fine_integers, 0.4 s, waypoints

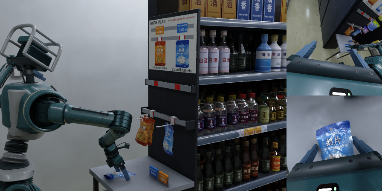R 433 -149 15, 42 -1 -91, -2 -100 0, 110. L 184 466 485, 76 -43 -49, -32 -90 29, 110. Base. Camera -232 -1504 649, 50 85 -15, 86 -50 0
43301,-14931,1507,30625,-371,6671,10960,18387,46621,48451,23910,-2063,12853,11000,0,0,0

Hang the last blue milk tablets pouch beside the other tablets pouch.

43306,-14929,1414,30614,-500,6704,6977,18386,46621,48447,23908,-2063,12855,11000,-6,-8,1
